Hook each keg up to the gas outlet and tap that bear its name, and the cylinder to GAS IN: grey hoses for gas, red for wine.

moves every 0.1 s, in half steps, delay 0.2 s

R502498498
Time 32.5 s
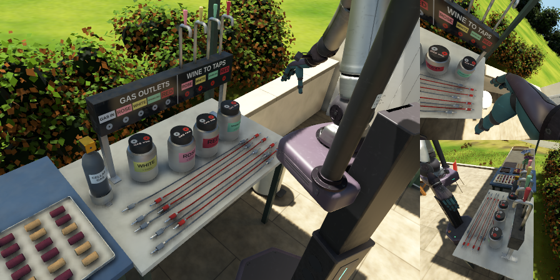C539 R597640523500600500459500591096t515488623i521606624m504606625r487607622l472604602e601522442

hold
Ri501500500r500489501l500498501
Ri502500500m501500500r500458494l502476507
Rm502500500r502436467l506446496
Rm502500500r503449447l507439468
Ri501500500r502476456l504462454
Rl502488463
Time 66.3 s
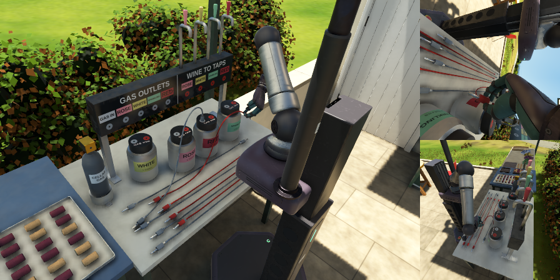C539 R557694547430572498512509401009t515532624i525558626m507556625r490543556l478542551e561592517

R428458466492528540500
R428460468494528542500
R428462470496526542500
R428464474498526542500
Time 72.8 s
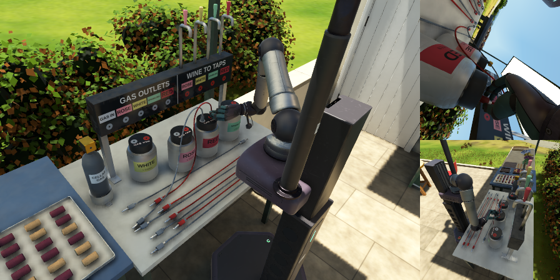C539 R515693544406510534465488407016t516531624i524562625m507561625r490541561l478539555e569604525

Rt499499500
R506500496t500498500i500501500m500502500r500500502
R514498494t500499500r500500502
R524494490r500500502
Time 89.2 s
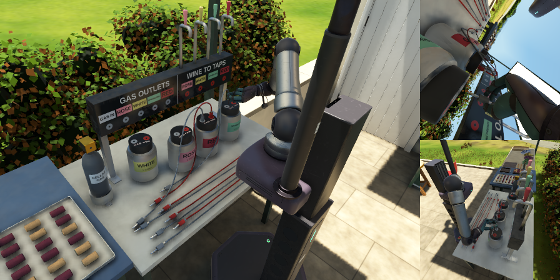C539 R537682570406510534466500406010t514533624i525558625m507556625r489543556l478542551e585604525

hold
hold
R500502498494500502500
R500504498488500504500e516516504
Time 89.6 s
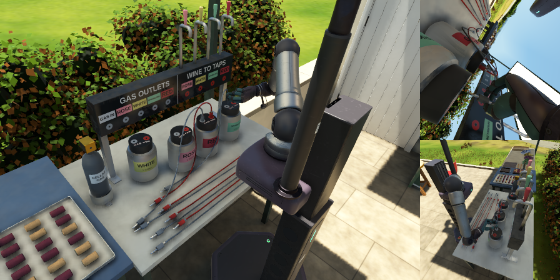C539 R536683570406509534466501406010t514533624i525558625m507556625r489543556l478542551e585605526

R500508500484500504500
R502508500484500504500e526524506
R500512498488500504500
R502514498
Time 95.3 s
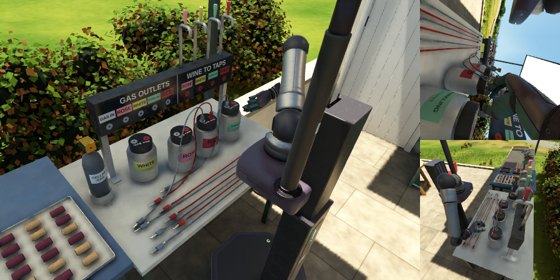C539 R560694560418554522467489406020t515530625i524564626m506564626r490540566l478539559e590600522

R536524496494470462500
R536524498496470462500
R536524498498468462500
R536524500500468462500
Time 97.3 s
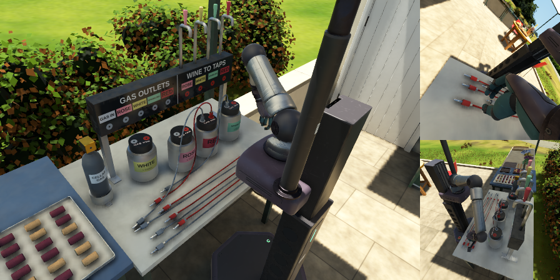C539 R589723562498600498553499415020t515529625i524564626m506565626r490540566l478539559e552611524

R508582500506476494500
R504558500
R502532498502492500500
hold
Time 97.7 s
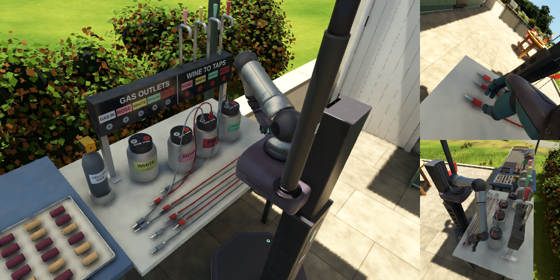C539 R591737563504600503567500426020t515529625i524564626m506565626r490540566l478539559e546619525

hold
R500500498500500500500
hold
hold
R500510498500506500500
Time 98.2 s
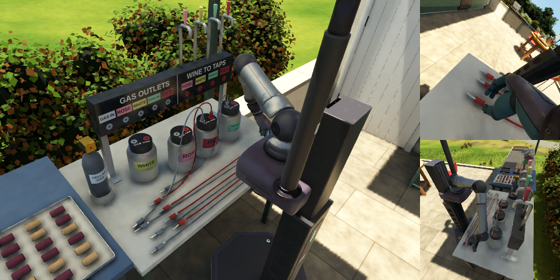C539 R591739563504600504569500427020t515529625i524564626m506565626r490540566l478539559e545622525

R500524498500510500500
R500534498500510500500
R500534498
R498530498
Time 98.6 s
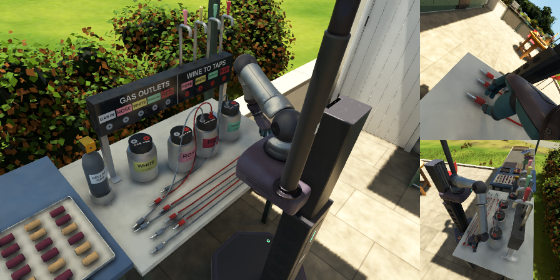C539 R591741563504600504567500425020t515529625i524564626m506565626r490540566l478539559e546624526

R500524498
R500518500
hold
R500504500
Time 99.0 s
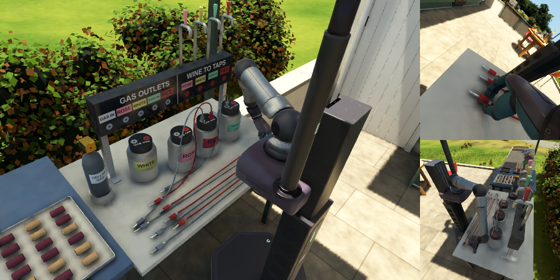C539 R591746563504600503565500424020t515529625i524564626m506565626r490540566l478539559e547628527

hold
hold
Rt500506500i500494500m500495500
hold
Rt500507500i500494500m500495500
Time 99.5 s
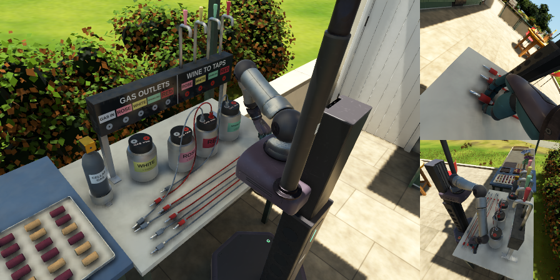C539 R591747563504600503565500424020t515530625i524564626m506565625r490540566l478539559e547629527

Rt500503499i499499499m500495500
Rt500502499i499499499m500495500
Rt500508498i499495499m500499499
Rt501516495i499491498m500497498r500500498l501500499
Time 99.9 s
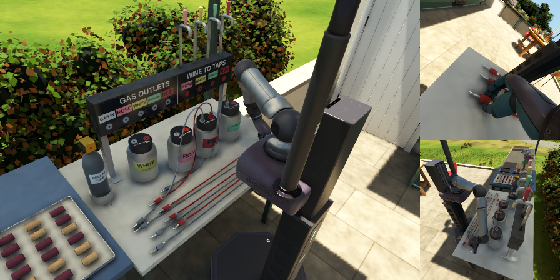C539 R591747563504600504565500424014t515531625i524561626m506559626r490540566l478539559e547629527

Rt502524493i498489497m499494497r500500497l501500497
Rt502525491i498488496m499491496
Rr500500497l501500497
Rr500500497l501500498
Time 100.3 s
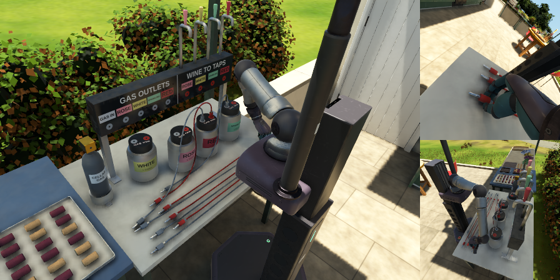C539 R591747563504600504565500424011t515534625i524560626m506559625r490540564l479539558e547629527

Rl501500498
Rr500500497l500500498
hold
R502498496t503526490i497486495m500490495r500501497l500500498
R502474496498504502500t504529488i497484494m500488494l500501498
R502442498494508504500r500501498
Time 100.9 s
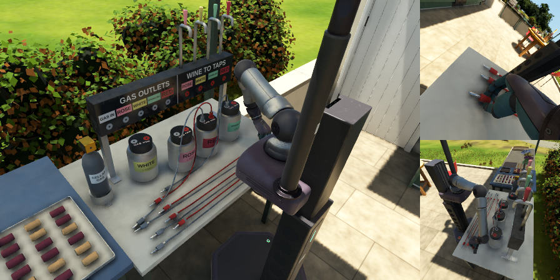C539 R591747563504600504565500424010t514534625i524560626m506559625r490540559l479539554e547629527

R502412502490516512500l500501499
R502402502484524518500t504530488r499501499l500501499
R500408502482530522500
R498420504480534524500
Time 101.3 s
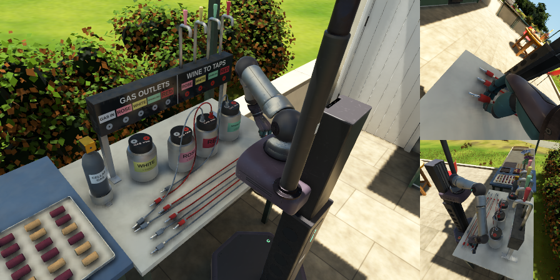C539 R591740563502600501562500421010t514534625i525560626m507559625r490541557l479540552e548624527

R498434504480534526500r500501499l500501499
R496446504482536528500
R492454502484536530500
R490460500484536532500
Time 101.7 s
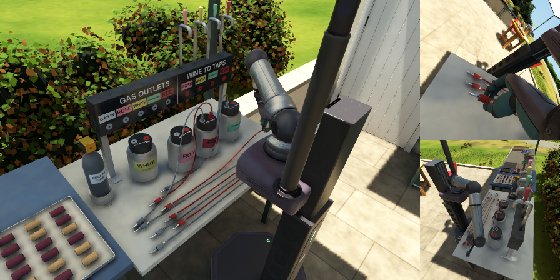C539 R590727563488599491547498412010t514534625i525560626m507559625r490542557l478541551e558618528

R488462500486534532500
R486464498488534532500
R482464498490534534500
R480464496492536534500
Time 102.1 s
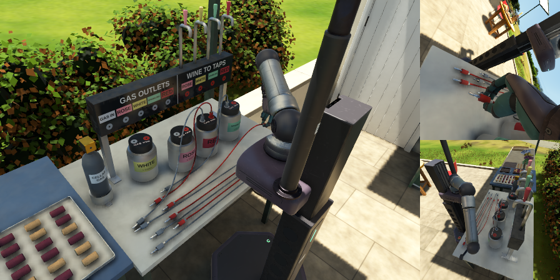C539 R588719564469594487528496404010t514534625i525560626m507559625r490542556l478542551e569618530

R476462496492536534500
R474462494494534534500
R472460494496534536500e554480492
R470458496498532536500e554474488
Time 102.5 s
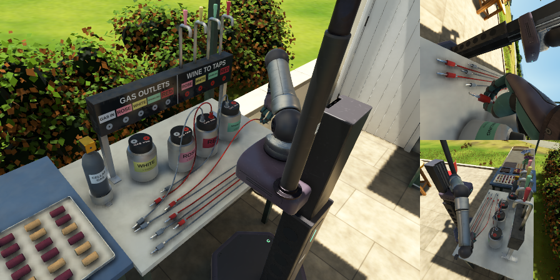C539 R584713564450586490509494401010t514534625i525560626m507559625r490542556l478542551e579617530

R468456496500534536500e550470486
R466456496500532536500
R462454498502532538500
R460452500504532538500
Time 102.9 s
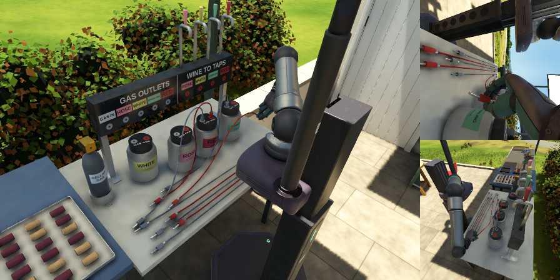C539 R578706564433574500492492401010t514534625i525560626m507559625r490542556l478542551e587613528

R460448502506530538500
R458446504508530538500
R456442506510528540500
R454440512512526540500
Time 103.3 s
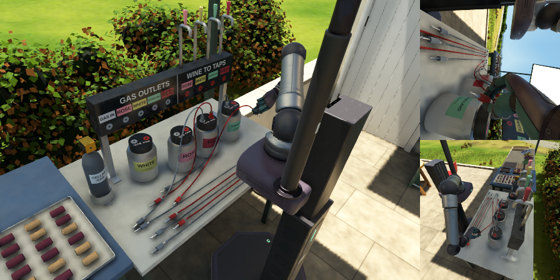C539 R571698565420559515476491403010t513535625i525560626m508559625r490542556l478542551e593608525

R448436520514518542500
R442438530516510544500
R434450542516504546500
R430468552516502544500e514556520
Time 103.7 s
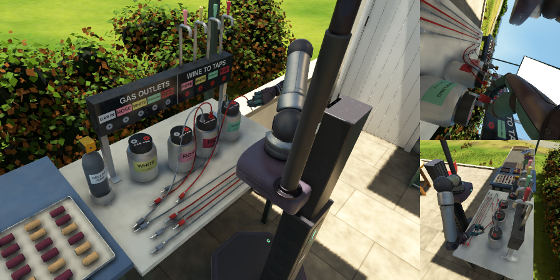C539 R562687568412536531463490408010t513535625i525559626m508559625r490542556l478542551e598604522

R432494556512500536500e518576524
R440514552510500526500e510578524
R460516536
hold
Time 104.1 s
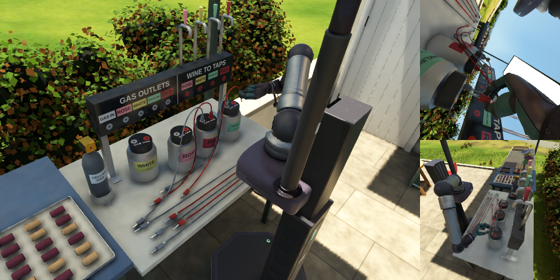C539 R551681576407514533465489407010t513535625i525559626m508559625r490542556l478542551e600611525

R492502504
R498500498
hold
hold
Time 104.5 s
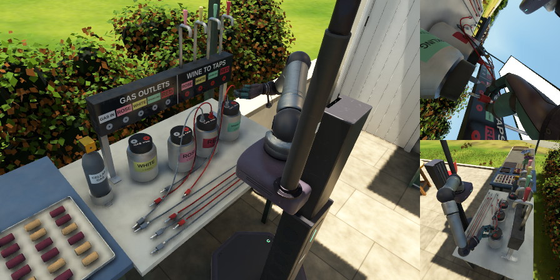C539 R546683581406507534466489407010t513535625i525559626m508559625r490542556l478542551e600618527

hold
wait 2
R500504498494500504500
R500510496490500508500
R500516496
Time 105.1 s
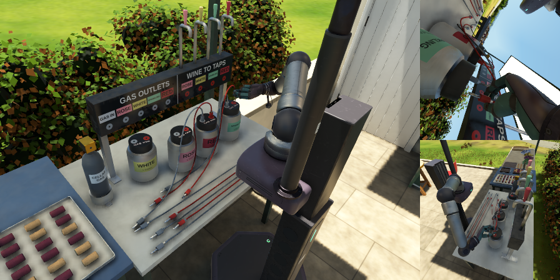C539 R546683581406507534466489407010t513535625i525559626m508559625r490542556l478542551e600618527

R500516498
R500516498
R498516498
hold
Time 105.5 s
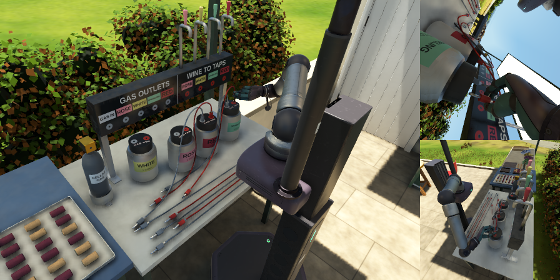C539 R546685581406506533466484407010t513535625i525559626m508559625r490542556l478542551e600622528

R500506496
hold
hold
hold
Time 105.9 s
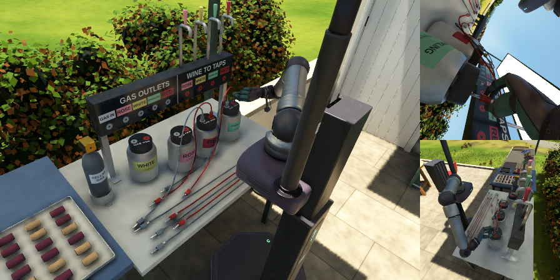C539 R546687581406505533466484407010t512535625i525559626m507560625r490542556l478542551e600623528

R502488498
R502474498
R502472500
hold
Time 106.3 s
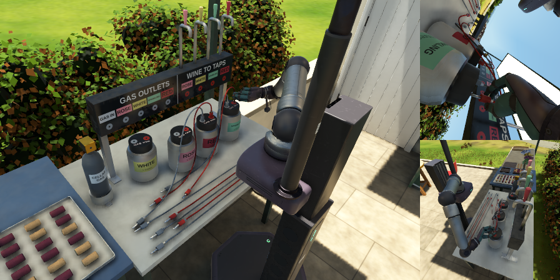C539 R546687581406506533466484407010t512535625i525559626m508560625r490542556l478542551e601622528

R500490496
hold
hold
hold
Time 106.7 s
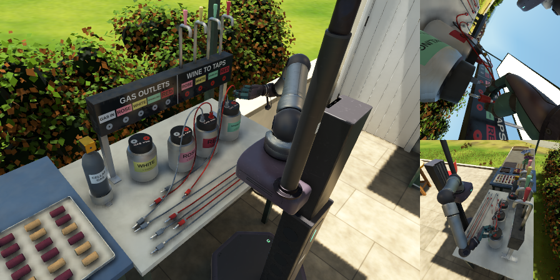C539 R546684581406506533466484407010t512535625i525559626m508560625r490542556l478542551e601620528

R500502498494500496500
R500508500488500492500
R500512500
R500516498
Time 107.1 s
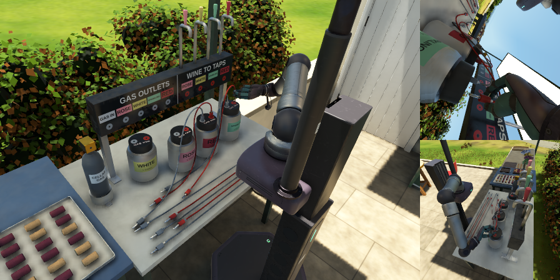C539 R546684581406508533466482408010t512535625i525559626m508560625r490542556l478542551e600620528

R500516496
R500514496
R500510498
hold
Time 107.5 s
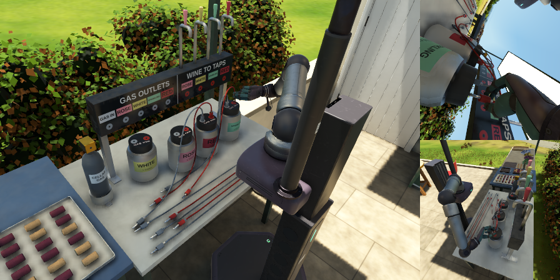C539 R546687581406511533465480408010t512535625i525559626m508560625r490542556l478542551e600621528

R500506498
hold
hold
R500488498
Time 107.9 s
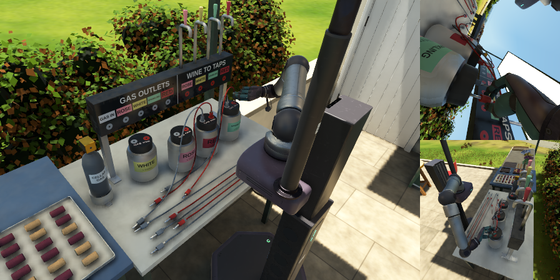C539 R546687581406510533466480408009t511535624i525559626m508560625r490542556l478542551e600622528

R502474498
R502472498
hold
hold
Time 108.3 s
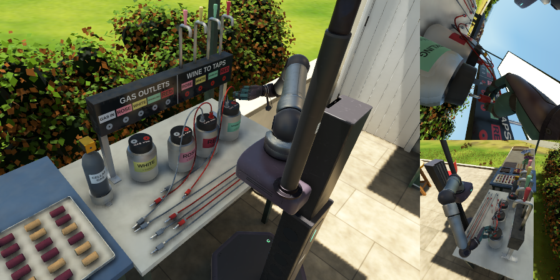C539 R546685581406511533465480408010t512535625i525559626m508560625r490542556l478542551e600621528

hold
hold
R500502496498500506500
R500506496496500514500
R500508498494500518500
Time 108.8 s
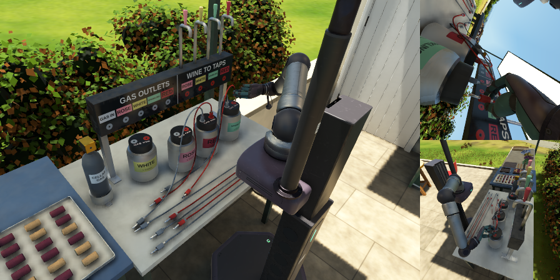C539 R546684581406511533465480408010t512535625i525559626m508560625r490542556l478542551e600619528

R500510498496500520500e522546500
R500512498e520540500
R500514496e518532500
R500514498500500504500e510522498
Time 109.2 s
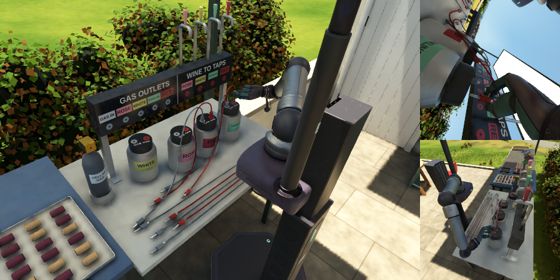C539 R546685581406504533467475409010t512535625i525559626m508560625r490542556l478542551e602625528

R500516498
hold
hold
R500506496
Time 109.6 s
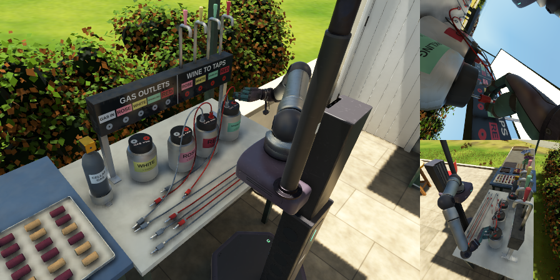C539 R546687581406500533468473409009t511535625i525559626m508560625r490542556l478542551e604629528

hold
hold
hold
hold
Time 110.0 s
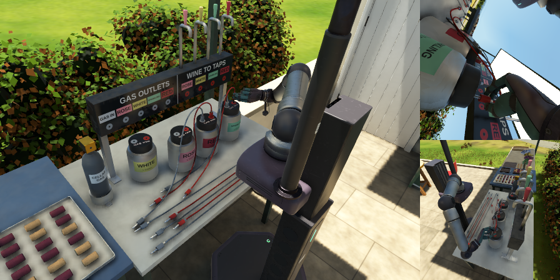C539 R546688581406500533468473409010t512535625i525559626m508560625r490542556l478542551e604630528

R500500498
R502502498
R502508496
R502514496
R502518496
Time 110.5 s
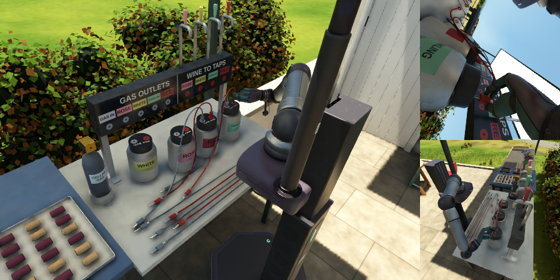C539 R546688581406500533468473409010t512535625i525559626m508560625r490542556l478542551e604631528

R502522498498500500500
R502526498
R500528498496500500500
R500528498494502500500
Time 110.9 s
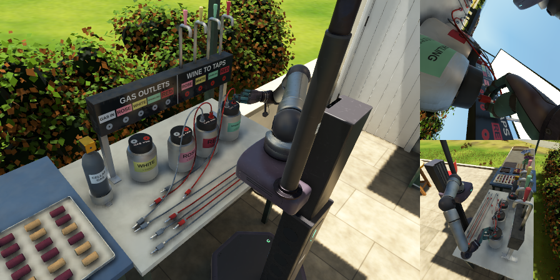C539 R546691581405500533469473409009t511535624i525559626m508560625r490542556l478542551e604634529

R502532498
R502534500
R502528500498500498500
hold
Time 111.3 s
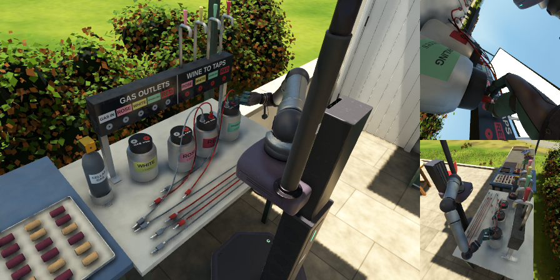C539 R546694581406499533468470410009t510536624i524560626m507561626r490542556l478542551e604638529

hold
hold
R500502498
R500490496
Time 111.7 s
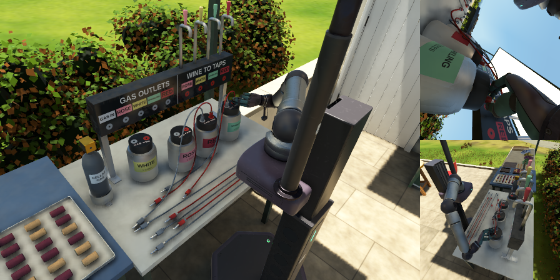C539 R546695581406499533469470410009t509537624i524560626m507562626r490542556l478542551e604639529

R500488496
hold
hold
hold
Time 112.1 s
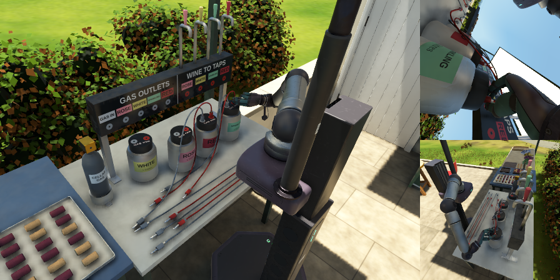C539 R546695581406500533468470410009t511536624i525560626m508561626r490542556l478542551e604637529

Rr500501500
R502498498t505520492i497489495m498490495r500500502l500499501
Rt504504497i498498498m499498498r500498506l501498505
Rt503493500i500505499m499504500r500498505l500499506
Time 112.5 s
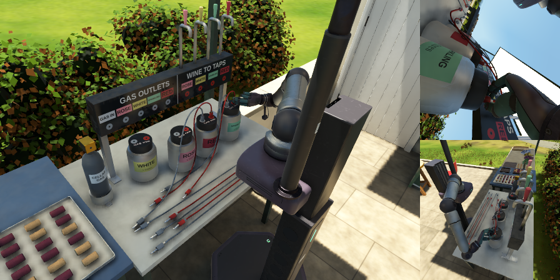C539 R546694581406501533468470410009t512536624i525560626m508561625r490543556l478542551e604636529

Rt504492500i500506499m499505500r500498507l501498507
Rt503492501i499506500m499505501
R500500496t501496500i499503500m499502500r500500504
Rt500499500i499500500l500500501
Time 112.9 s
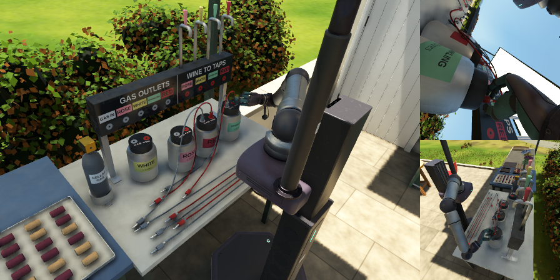C539 R547694581406500533468470410023t515528624i524566625m507566625r490540564l479539558e604636529

Ri500499500
R504498496t500504499m500499499
R512498492t501512497i499496499m500495498r500500498l500500499
R522496488t500504499i500499500m500498500r500499500l501500500
R534496484t501511497i499495499m500495499r500500498l501500498
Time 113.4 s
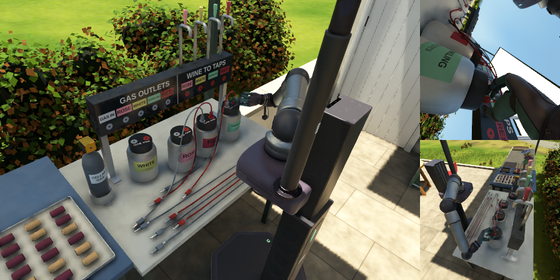C539 R547694581406500533468470410022t515529624i524566625m506565625r490540566l478539559e604636529

R544490474504500500500t501517494i499491497m500492497r500500497l501500497e530482488
R552482460514500498500m500491496e550464478
R548478436524500494500t499488504i501504502m500505502r500500502l500500502e554434470
R534480412536498492500r500500502l500500502
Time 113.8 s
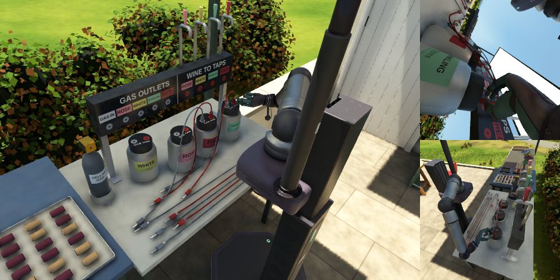C539 R551694579406500533468470410004t516541621i523560624m506560623r490540564l479539558e607635528

R514488392542494492500r500500502
R496494380546490492500r500500502l500500501
R482498374546488492500
R472502374548484492500
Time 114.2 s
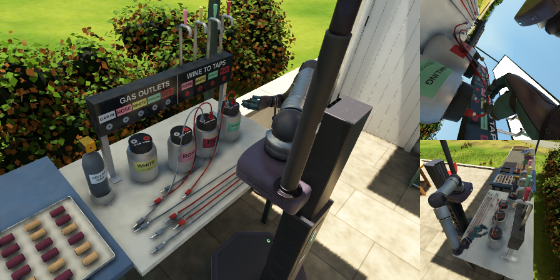C539 R558691567406498533467487406018t515531624i524564626m506564625r490540565l479539559e615623523

R464506376546482494500
R458508382546480496500
R454508388546478496500e492452482
R452508392546476498500
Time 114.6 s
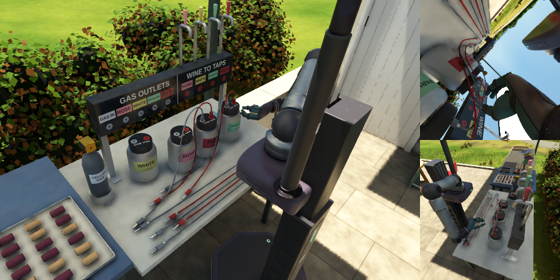C539 R554691547403494525474514404020t515529625i524564626m506564625r490540566l479539559e615609518

R452508398544476498500
R452508402544476500500
R450508408544476500500
R450508412544476502500
